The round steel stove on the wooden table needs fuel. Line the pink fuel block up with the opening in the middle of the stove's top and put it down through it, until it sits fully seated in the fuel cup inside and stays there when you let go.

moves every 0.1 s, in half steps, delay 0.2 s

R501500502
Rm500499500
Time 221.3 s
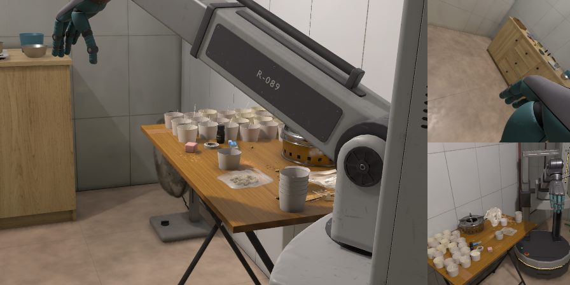C517 R428544544501600500420501560093t515490622i521603619m504605623r487605619l472601598e470504517

Ri498500500m500485501r500493502l500498501
Ri496500500m500461494r500464501l501481507
Ri495500500m501443477r501442485l504457503
Rm502450466r503440464l509440482
Rm502472471r504463462l509453467
Rm501490484r503485473
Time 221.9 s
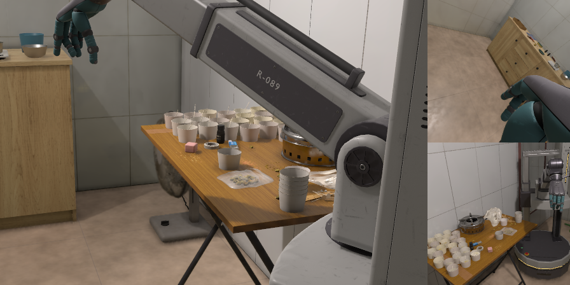C517 R428544544501600500420500560070t515490622i516603619m505547603r489547606l475557602e470504517

Rm501497494l502495488
Rr500499495l502498494
R504504509500502500500t500504500i499497501r500499497
R514510522500506500500t500508500i499494502
R528518542499512498500t500510500i500491503
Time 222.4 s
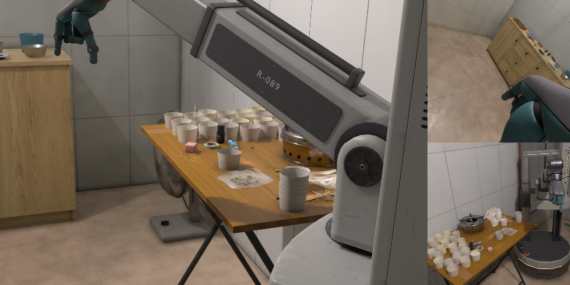C517 R428544544500600500420500560065t515490622i516603619m506537587r491532580l481533572e470504517

R543528560499520498500t500510500i500490503
R550534572499528498500t500511500i500490502
R555536576500532496500t500511500i500490502
R555534576500536496500t500510500i500490501
R550532572500536496500t500501500i500498500m500500499r500500499
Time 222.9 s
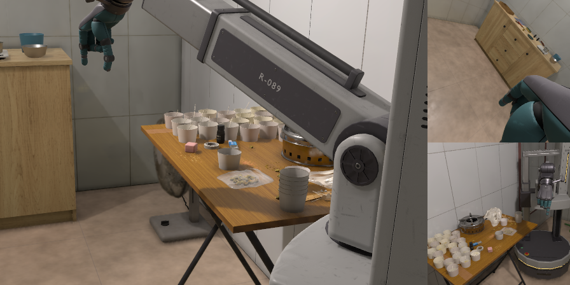C517 R440552560502600499434502575040t515507622i515588622m507536587r491531578l482532571e476510526

R547532569500536496500t500505500i500493501m500499497r500500497l501500498
R545530565500536496500t500496500i500498500m499500500r500500499l501500500
R545530565500538496500t500500499m500500501l500500501
R544530563500538496500t500502500r500500501
R544528563500538496500t500503500
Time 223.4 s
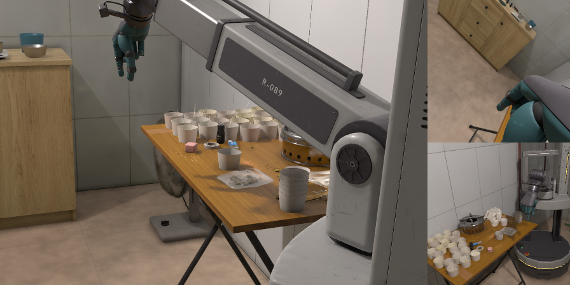C517 R453560578505600497463505593033t515510622i515581623m506536586r492531577l482532570e480516538

R544530563500538496500t500507499i500494500m500499497r500499497l501500498
R544530563500536496500t500501500i500501500m499500500r499500500l501501500
R546530567500536496500t500502500i500501500
R549534570499536494500t500507499i500496500m500499498r500500498l501500499
R551538573499536494500t500499500i500503500m500500501r501500500l500500501
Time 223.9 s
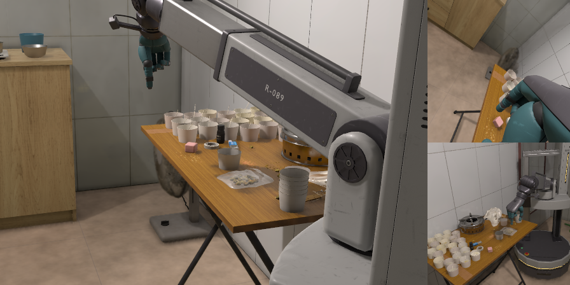C517 R465568595507600494496506600028t515515622i516580623m506536586r491531578l482532570e481522551

R552546575500534496500t500503500i500499500m501500500r500500499l501500500
R555554576500532496500t500495501i500505500m500501502r500500501l500500502
R552564571501526497500t500499500i500502500
R544570563501516497500t500504499i500497500m500500498r500500498l501500499
R537568551t500498500i499500500m500501500r500501500l501501500
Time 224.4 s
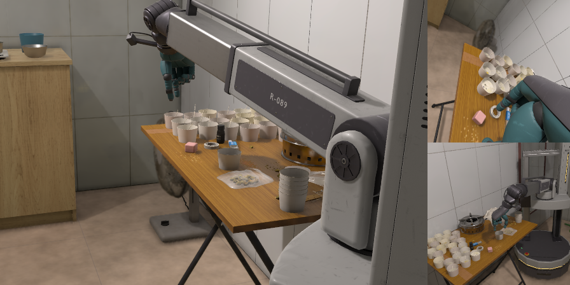C517 R479581614508599491526506596028t515516622i516581623m506536587r491531578l481532570e484533570

R526560539m500500501
R518546525m500500501r500500501
R510532513l500500501
R505516506
R502506504
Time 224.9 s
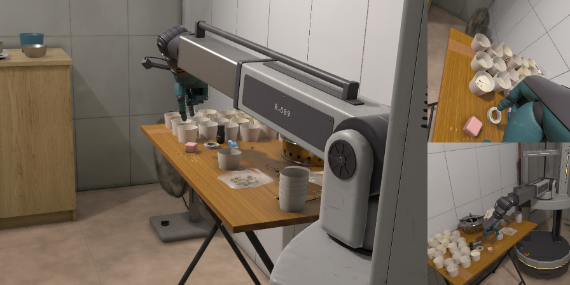C517 R486596623509599491528506596029t515515622i515581623m506536587r492532579l482533570e489545578

hold
hold
R500502500
R502512499
R504526500
R507542501500502500500
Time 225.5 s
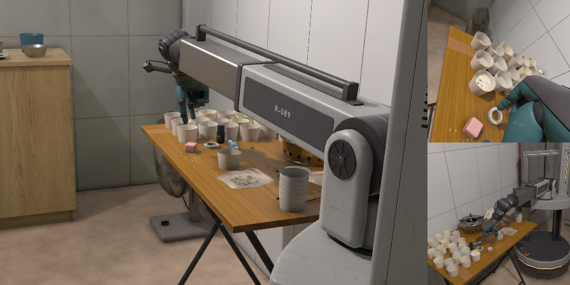C517 R486597624509599492528506596029t515514622i515581623m506536587r492531579l482532571e489546579

R507554501
R504558500
R500554500
R498544501
R498534501
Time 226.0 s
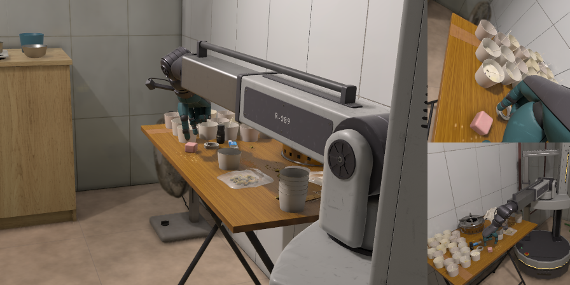C517 R488609624509599491529506595029t515514622i515581623m506536587r492531579l482532571e491556579

R500524500
R500516500
hold
hold
hold
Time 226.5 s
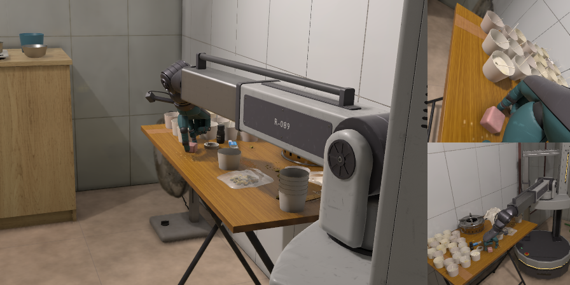C517 R488617624509599491529506595029t515514622i515581623m506536587r492531579l482532571e491564579

Rt501511500m499498496r500498496l501499497
Rt501510500
Rt501510500m499498496r500498496l501499497
Rt501510500m500498496r500498496l501499498
Rt501510499m500498496l501499498
Rt501509499m500498497r500498496l501499498
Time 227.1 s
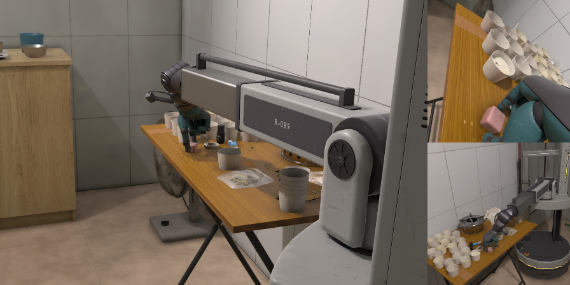C517 R488617624509599491529506595016t516527622i515581623m505534582r492529574l482531567e491564579

Rt501509499m500498497l501499498
Rt501507500m500498497r500499497l501499499
Rm500498497r500499496
Rt500504500m500498497
Rt500506499m500498497
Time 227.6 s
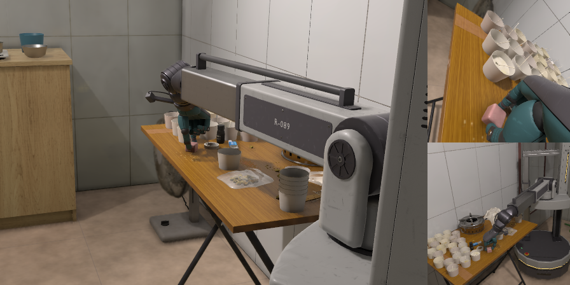C517 R488616624509599491529506595003t518538622i515582623m506530576r492527570l483529564e491564579

Rt499507498
Rt498505498
R500488500t498502499
R500472500t498500499
R500452500t498499499
R500436500t498499499
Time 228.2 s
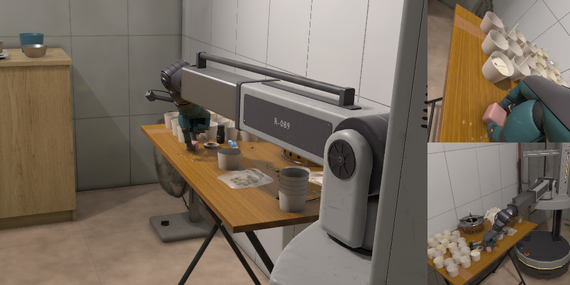C517 R488614624509599491529506595002t516539622i515583623m505529574r492527570l482529563e491561579

R504420500500496500500
R515406500500492500500
R541408499500486500500t500504500
R566422496500480500500t500507499
R591448496502476499500t500507499
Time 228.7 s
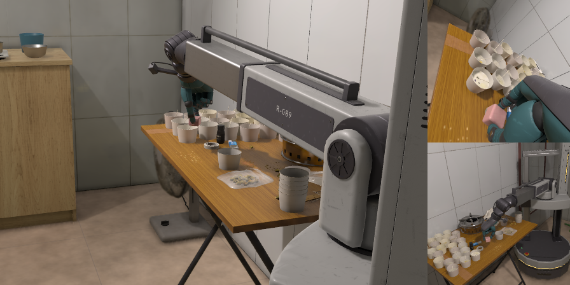C517 R492593624509599492524506597003t515538621i515582623m505529574r492527570l482529563e496543578

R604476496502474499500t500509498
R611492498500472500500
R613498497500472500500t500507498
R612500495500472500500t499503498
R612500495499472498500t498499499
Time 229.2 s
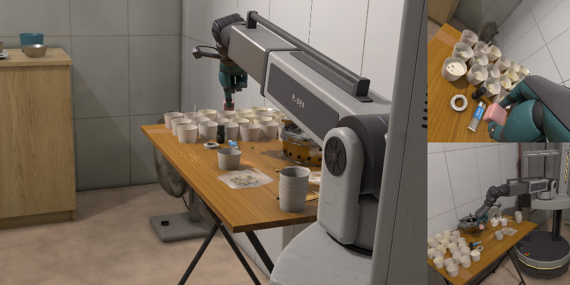C517 R519585623510599495499505600000t516541622i515584623m505529574r492527570l482529563e525537574

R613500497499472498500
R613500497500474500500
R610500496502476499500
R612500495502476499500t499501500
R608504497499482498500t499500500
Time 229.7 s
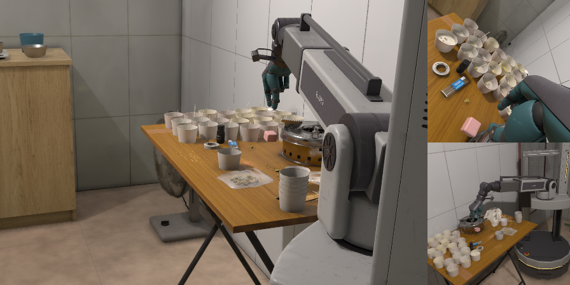C517 R550585621511599498475505597001t515540621i515582623m505529574r492527570l482529563e556538572

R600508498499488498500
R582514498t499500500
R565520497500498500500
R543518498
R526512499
